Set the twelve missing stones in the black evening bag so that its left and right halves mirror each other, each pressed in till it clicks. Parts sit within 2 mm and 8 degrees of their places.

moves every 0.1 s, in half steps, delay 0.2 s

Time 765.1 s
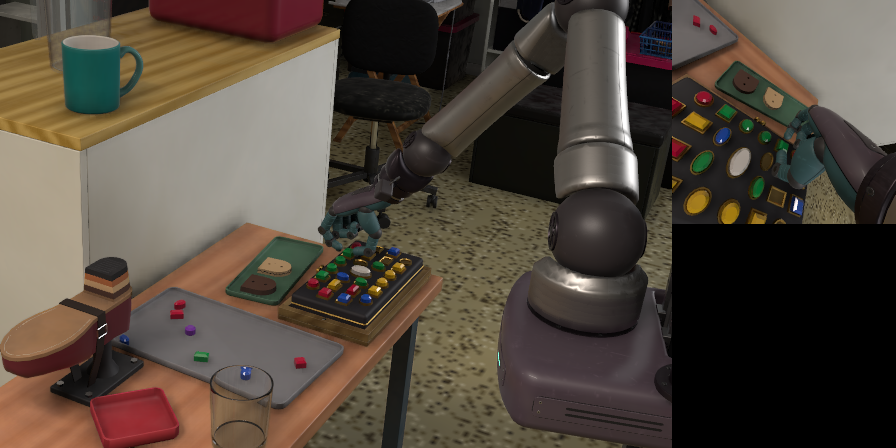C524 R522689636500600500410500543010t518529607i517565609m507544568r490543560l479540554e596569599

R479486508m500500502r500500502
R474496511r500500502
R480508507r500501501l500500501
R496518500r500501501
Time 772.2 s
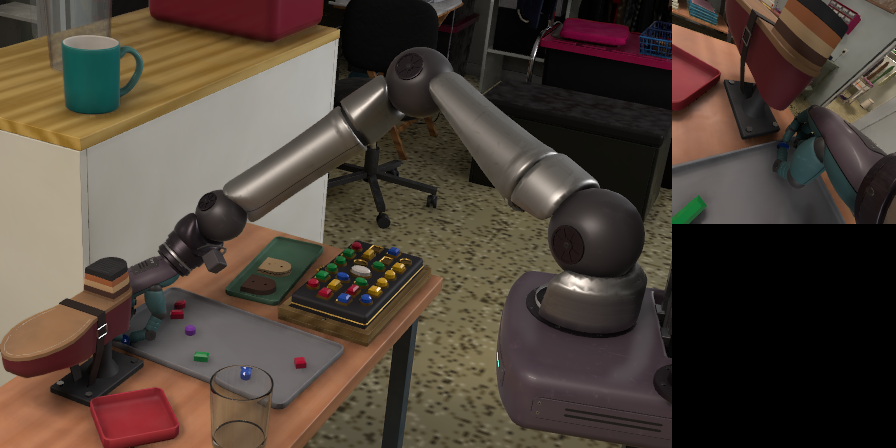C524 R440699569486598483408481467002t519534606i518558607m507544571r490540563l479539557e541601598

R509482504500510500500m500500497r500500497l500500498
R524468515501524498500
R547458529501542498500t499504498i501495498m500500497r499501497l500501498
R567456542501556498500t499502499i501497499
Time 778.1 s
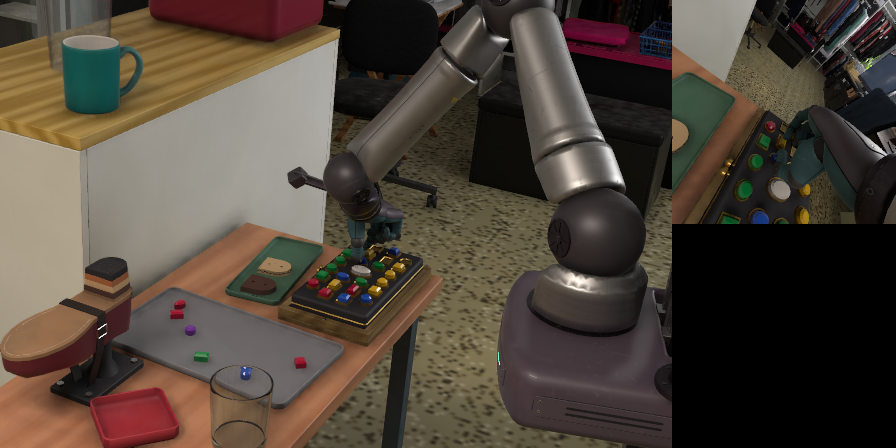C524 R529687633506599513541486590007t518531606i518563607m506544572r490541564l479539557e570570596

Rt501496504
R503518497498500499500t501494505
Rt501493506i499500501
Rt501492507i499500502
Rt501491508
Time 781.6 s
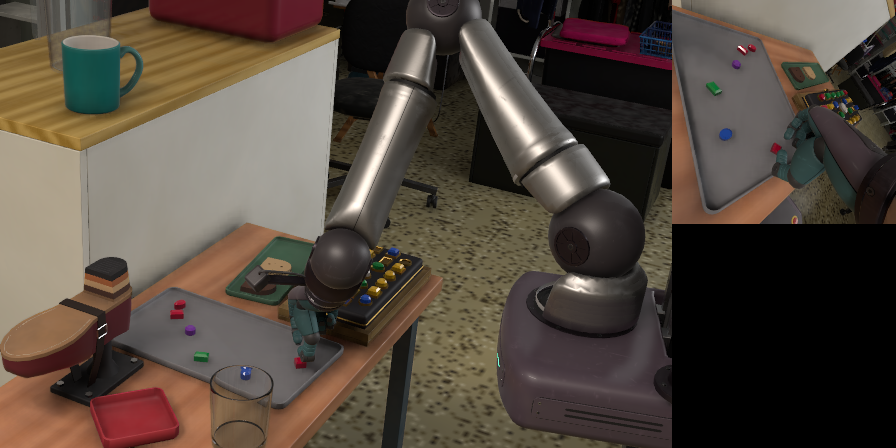C524 R505694563500600500476500597009t518530606i518564608m506544574r490540566l478539559e544573582

R502532501
R500524500
R502514501
hold
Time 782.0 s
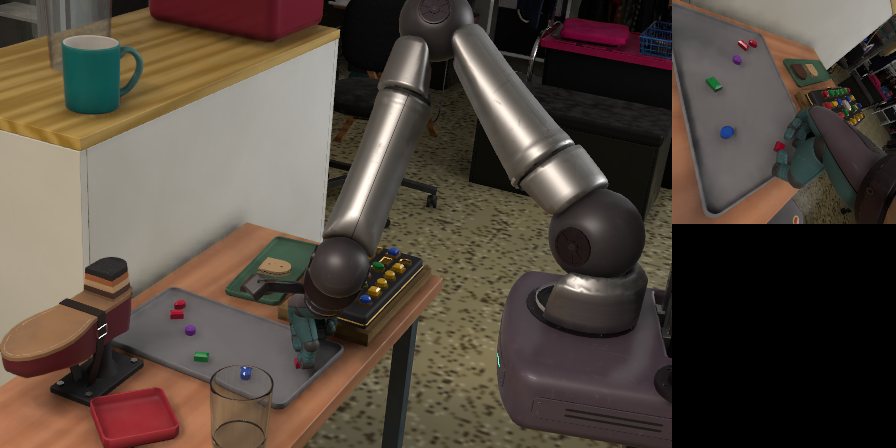C524 R505698563500600500477500597009t518530606i518564608m506544574r490540566l478539559e542577583

hold
hold
Rt500504500i501495500
hold
Rt500504500i501495500
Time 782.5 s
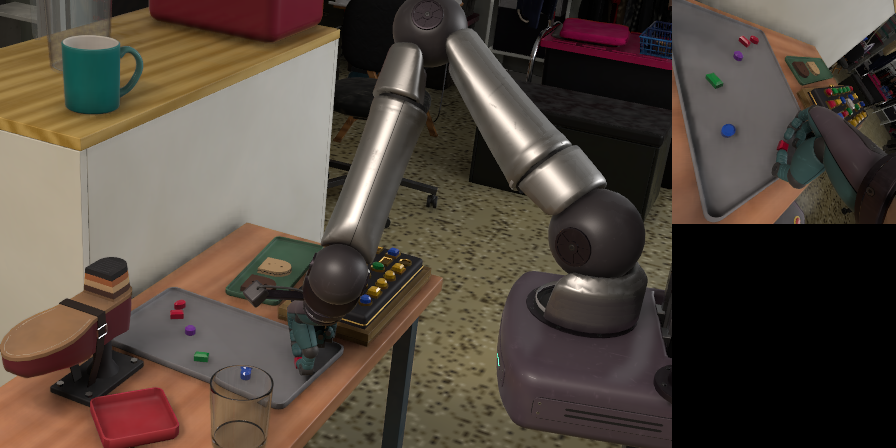C524 R505700563500600500477500597009t518530606i518564608m506544574r490540566l478539559e540578583

Ri500495500
Rt500499499i500498499
Rt500501498i500497497m500500498r500500498l500500499
R502498501t500502498m500500497r500500497l501500497
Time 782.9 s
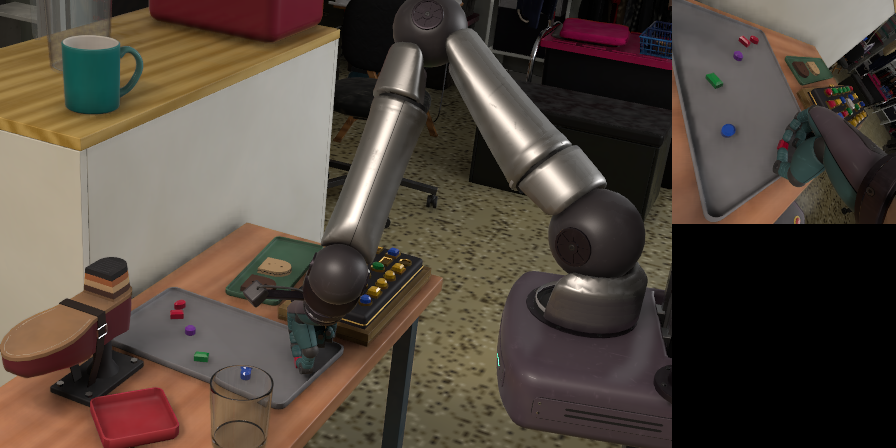C524 R505699563500600500477500597003t518533607i518560608m506544574r490540566l478539559e540578583

R504484506500498500500t501505499i501496499m500500497
R507466514500494500500t500504498m500500497r500500497l501501498
R517448542500482500500t500505498i501494498m500500497r500500497l500500498e572444514
R526440572500472500500t500506497i501493497m500500497l500500498e608428518
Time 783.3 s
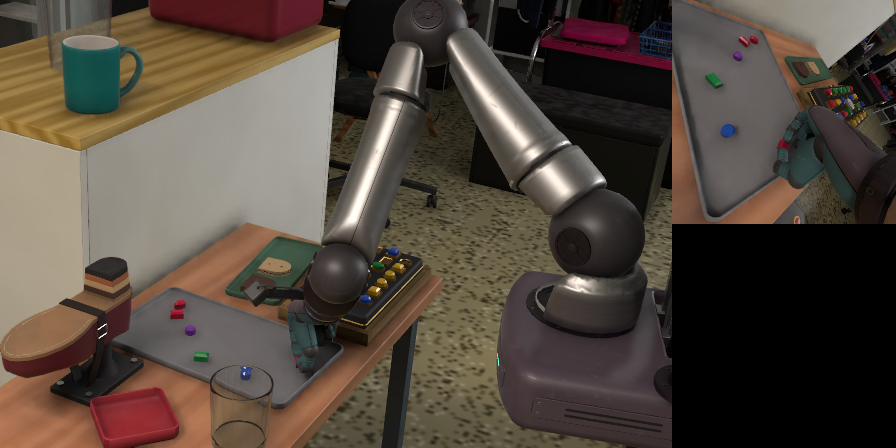C524 R505699563500600500477500597004t518533606i518559607m506544572r490540563l479539557e541577583

R536444598500466500500t500507497m500500497r500500497l500500498e631426519
R540454611499464502500
R542466616499462502500m500500497r500501497l500501498
R544474617502462501500
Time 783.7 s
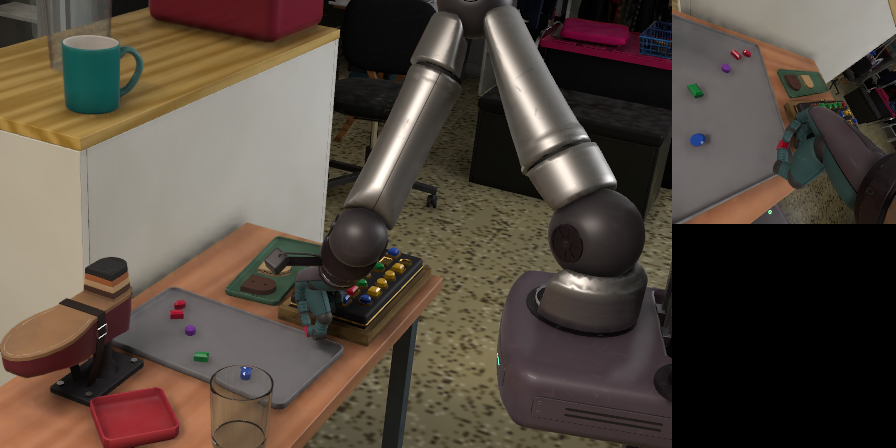C524 R510689576501600500461500592003t518533607i518559608m506544567r490540559l479540554e563563586

R544480617502462501500i501493496m500500497l500501498e607472500
R544484617500462500500m500501498r499501499e598484505
R543488618500464500500
R545490619500464500500
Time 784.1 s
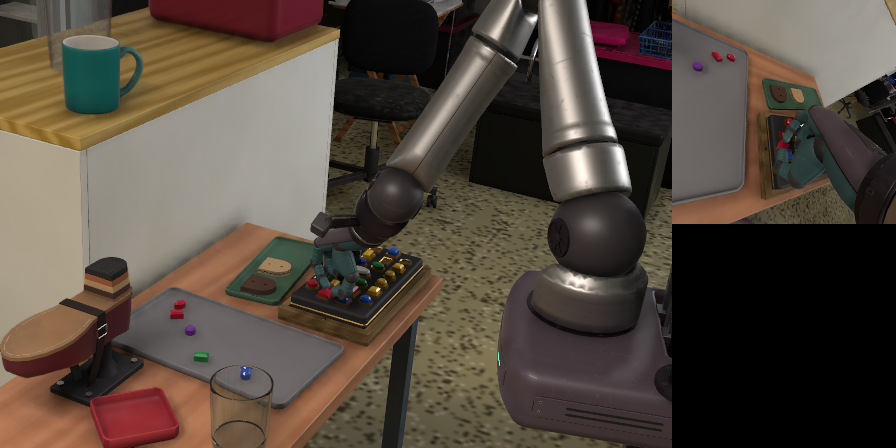C524 R516685595500600500443500582003t517533607i518559608m506544565r490541557l478541552e578558586

R543492618499464502500m500500499r500501499l500501499
R545494619499462502500
R545496619499462502500
R544498617502464501500
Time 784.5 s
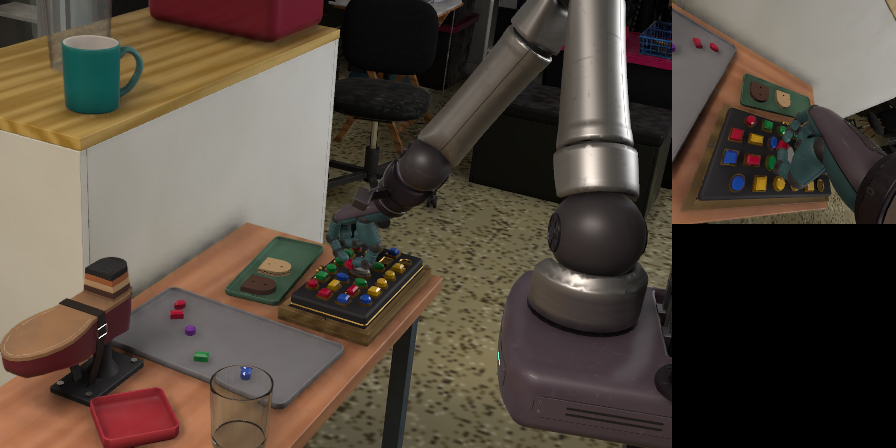C524 R523683616500600500426500567004t517533607i518559608m506545563r490542556l478541551e592557587

R539498606502468501500
R534502588502474501500
R522510555
R509520524500494500500
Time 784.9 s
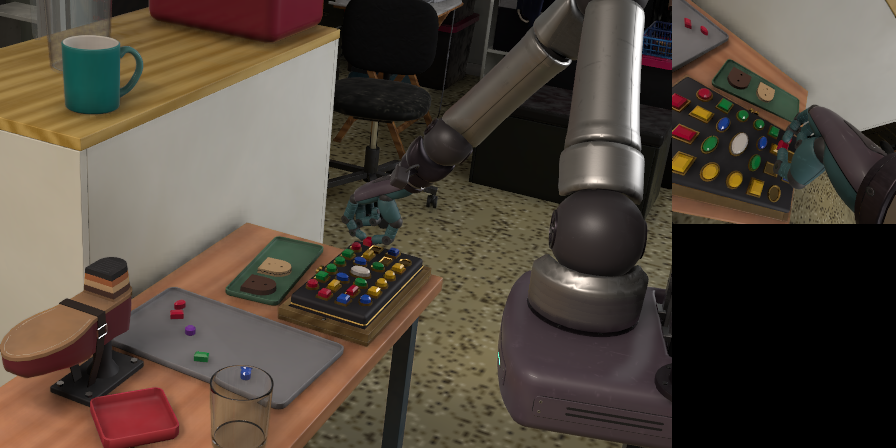C524 R531682637500600500413500549004t517533607i518559608m506545562r490543556l478542550e601563593

R500520504
R498514499
hold
hold
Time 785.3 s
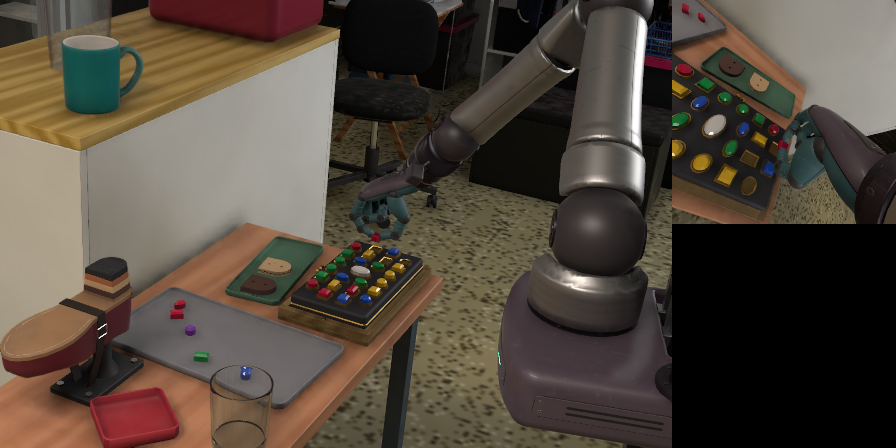C524 R533685644500600500410500543004t517533607i518559608m506545562r490543556l478542550e604567597

hold
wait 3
R500498496
hold
hold
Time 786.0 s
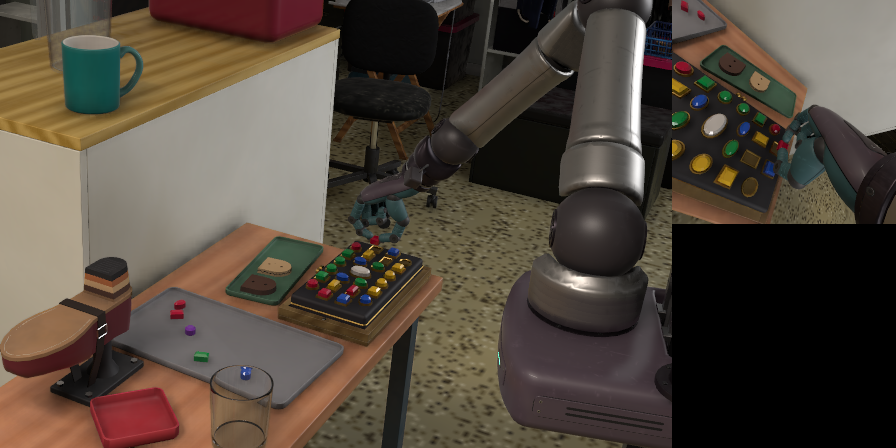C524 R533686644500600500410500543004t517533607i518559608m506545562r490543556l478542550e604568598

hold
R501506498
R501514498
R501518498
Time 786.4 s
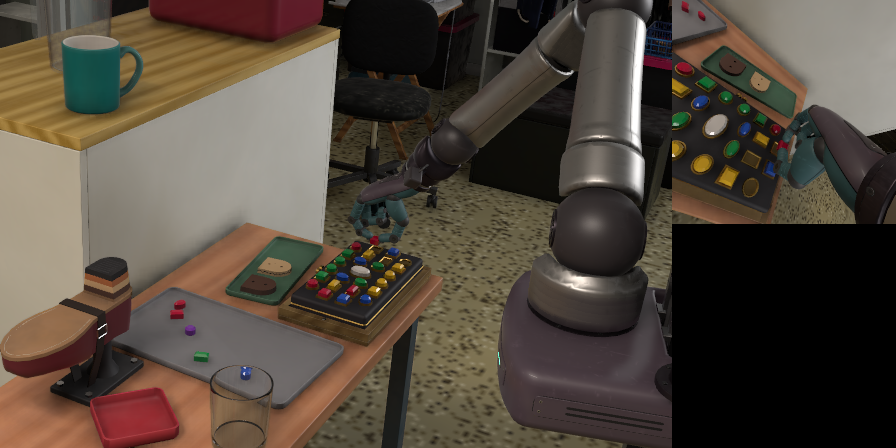C524 R533686644500600500410500543004t517533607i518559608m506545562r490543556l478542550e604568598

R501514498
R501508498
hold
hold
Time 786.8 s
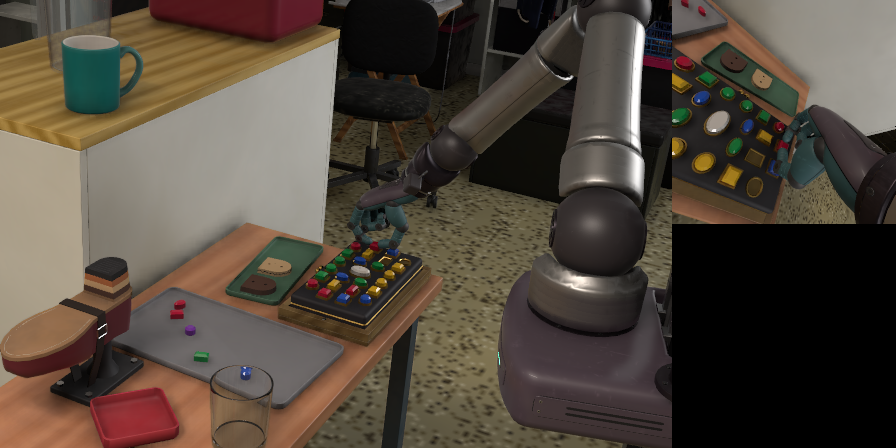C524 R533689644500600500410500543004t517533607i518559608m506545562r490543556l478542550e604570599

Rt501505498i501495497
Rt500502499i500498499
Rt500499500i500501500
Rt500496501i500503500
Rt500495501i500504500
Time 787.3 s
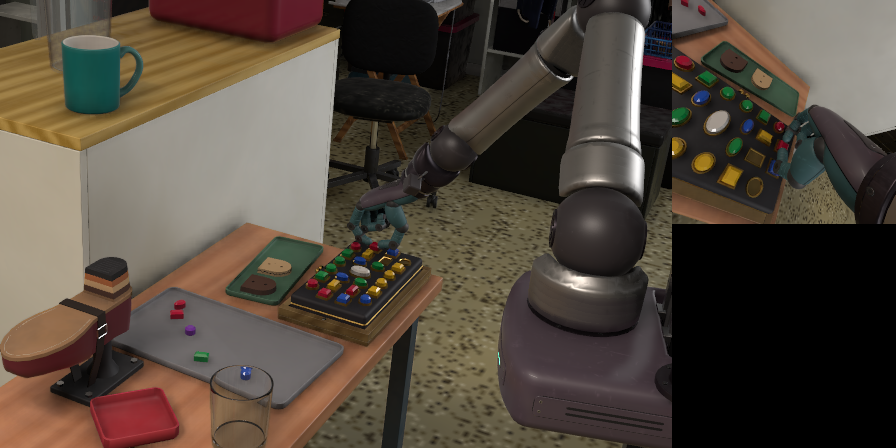C524 R533689644500600500410500543004t518533607i518559608m506545562r490543556l478542550e604570599

hold
Rt500497500
Rt500497501
R503500497t500496501
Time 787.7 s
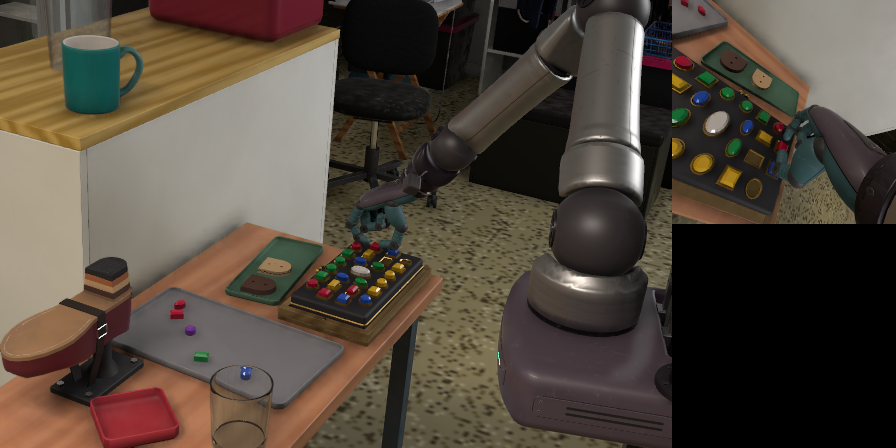C524 R533689644500600500410500543008t518530606i518563608m506545562r490543556l478542550e604570599

R503492497
R501484498
R485484504
R471490512t500502500i500501500m500499505r500498503l500499501
R474502511m500498507r500498506l501498505
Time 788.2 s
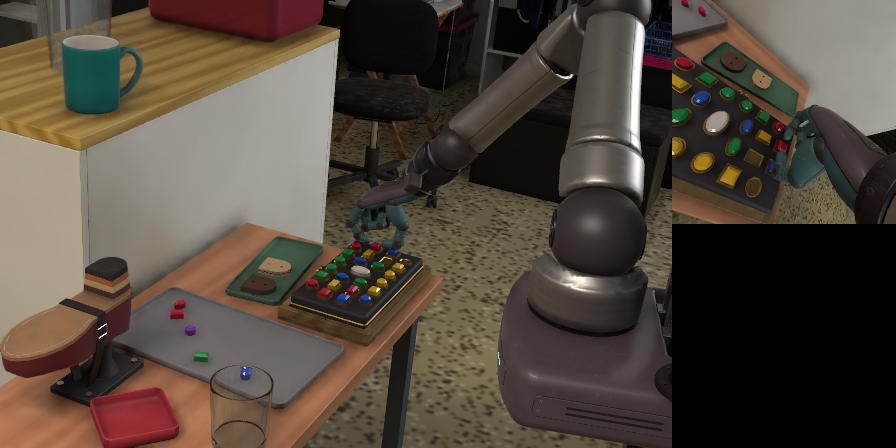C524 R533688644500600500410500543012t517527607i518563608m506545562r490543556l478542550e604569599

R487512505t500503499m500498507r500499505l501497505
R503524497i500500499m500500506r500500503l501499505
R511528494m500501504r500500502l500500503
R511526494t500500501m500501503r500500502l500500503
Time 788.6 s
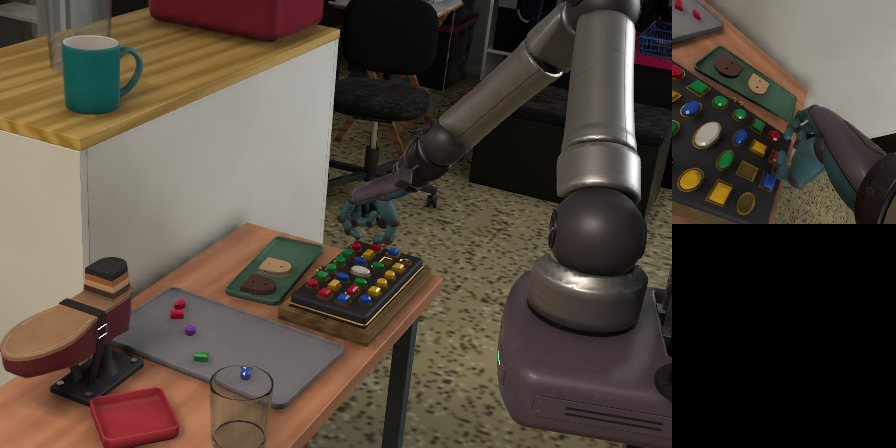C524 R529688645500600500410500543009t518529607i518564608m506543569r490541561l479540555e600570599

Rr500500502
Rt500496506r500500502
Rt500495507r500500502
Rt500494508
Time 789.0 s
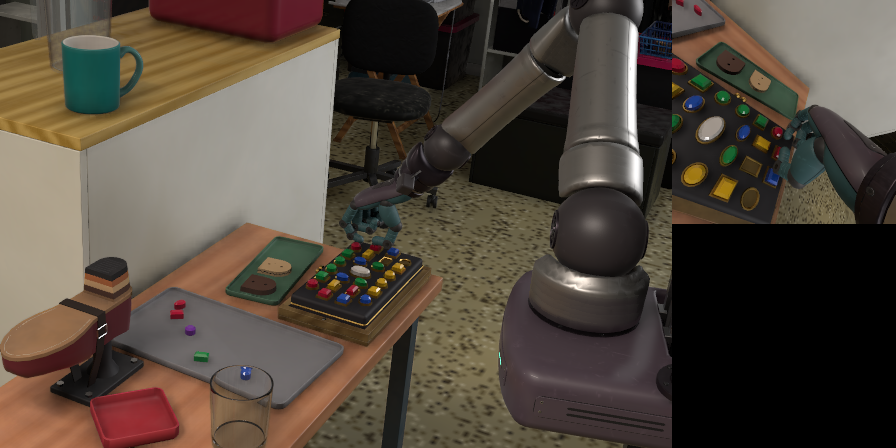C524 R531689645500600500410500543005t517533601i518564608m506543573r490541563l478539558e601571600

R501518498t500493507i499501500
R497508501t500491508
R493498501t500490509
R490492493t500490509
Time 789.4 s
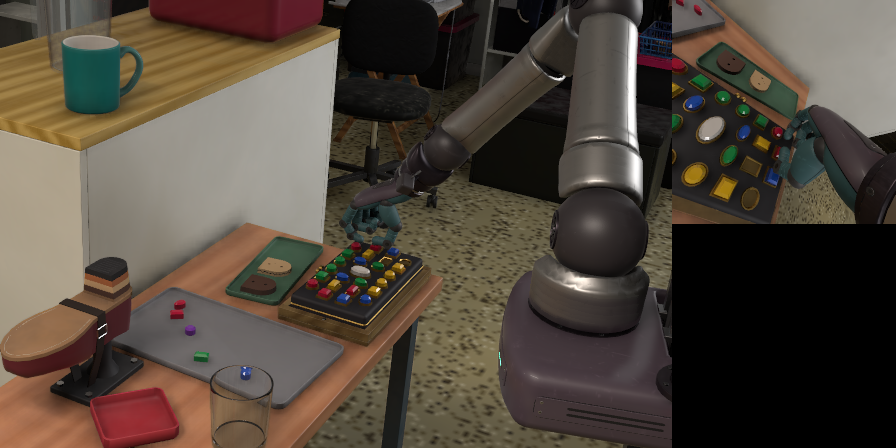C524 R531689645500600501410500543005t517534602i518564608m506543574r490541565l478539559e601571600

R488488477t500491507
R477488442
R461486409t502495502
R449488389t501502498
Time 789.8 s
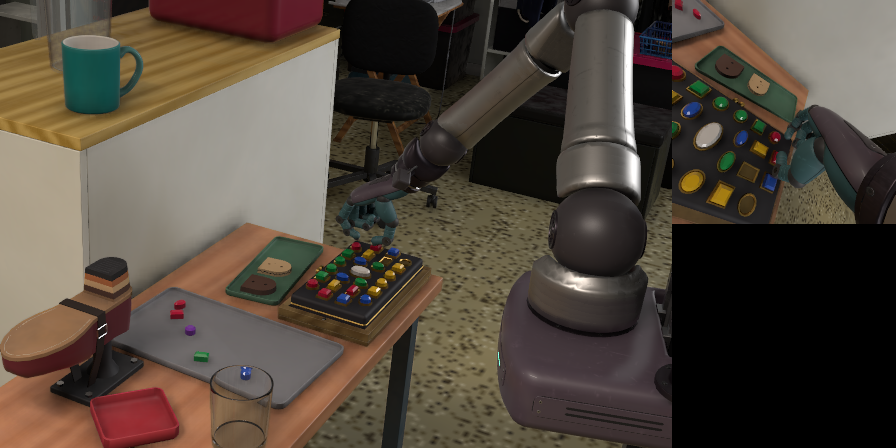C524 R529687644501600500410500543012t516527609i517565608m506543574r490541565l478539559e599569599

R446494381t501505496
R446498381t500506496l501500501
R446502381e462488488
R446504383r500500501
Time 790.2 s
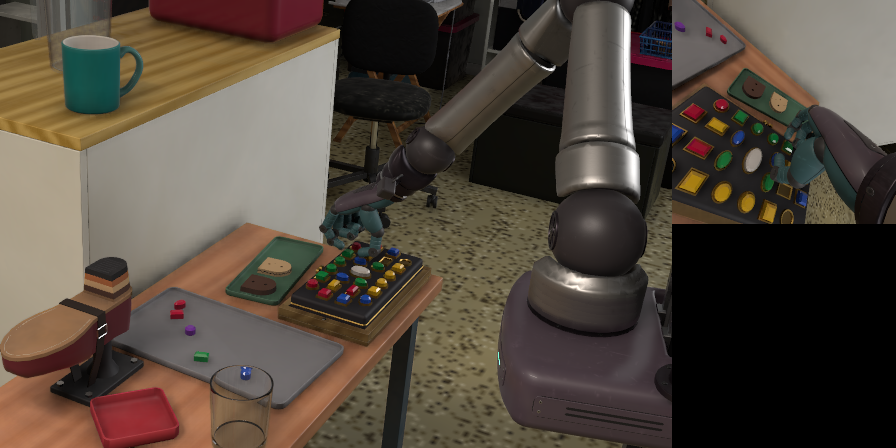C524 R521686627500600500410500543014t518525609i517565608m506543574r490541565l478539559e596564595

R448506382
R447508384
R447508384e435506494
R447510384e430510496
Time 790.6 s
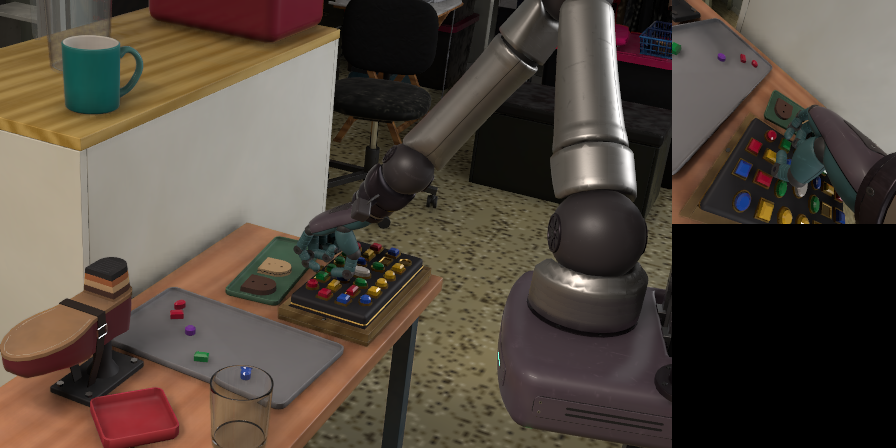C524 R511686607500600500410500543010t518529607i517565608m506543574r490541566l479539560e588562593

R446510381e424514496
R447512384
R447514384
R447516384
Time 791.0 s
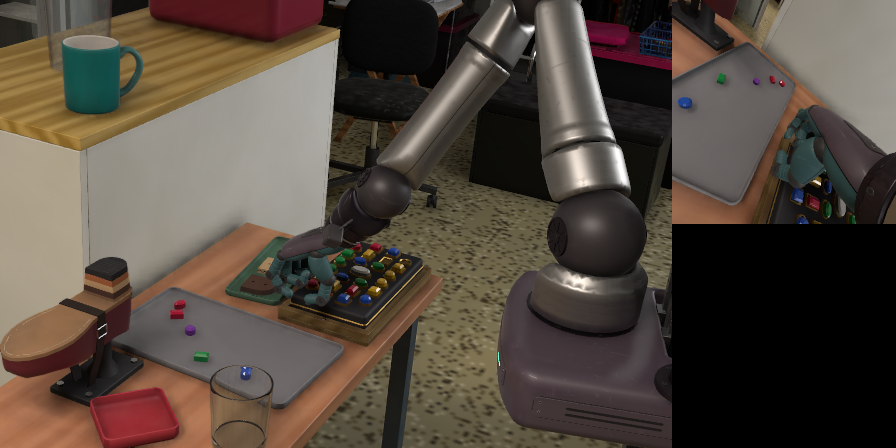C524 R502688586500600500410500543010t518529607i517565608m506543574r490541566l479539560e576564592

R448516387e406532480
R454516400e416534482
R464516417e431534484
R477514442
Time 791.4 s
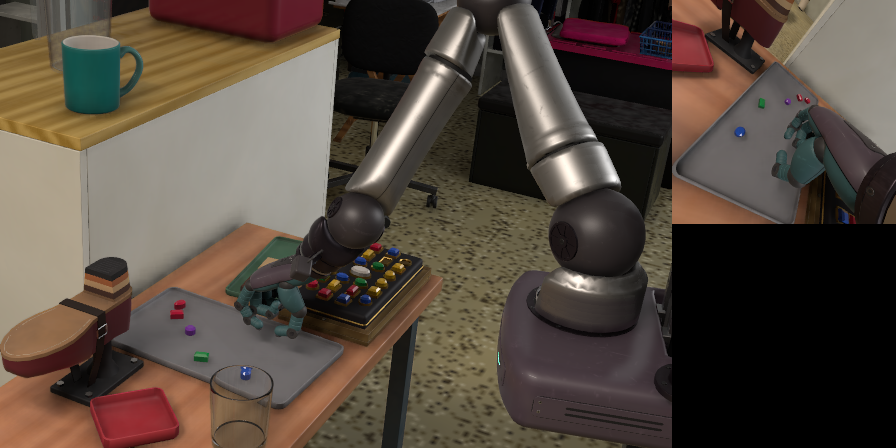C524 R492691566500600500410500543010t518529607i517565608m506543574r490541566l479539560e559568588

R485512463
R493506482
hold
R501500498
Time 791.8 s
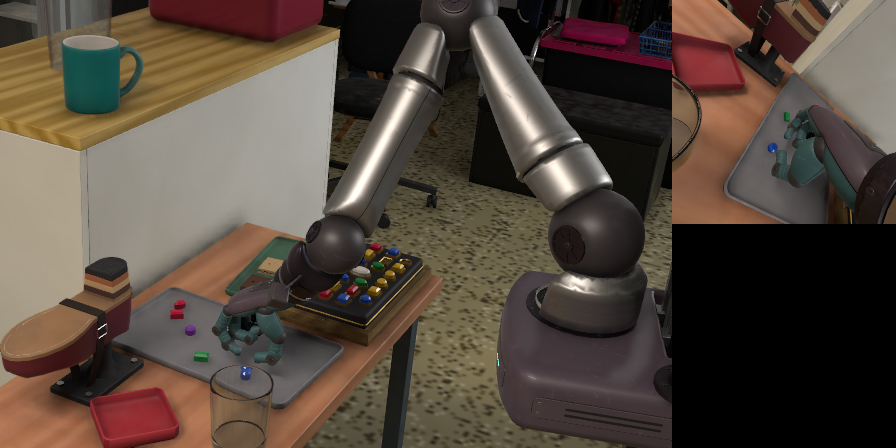C524 R486694554500600500410500543010t518529607i517565608m506543574r490541566l479539560e549573586

hold
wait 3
R503500503
hold
hold
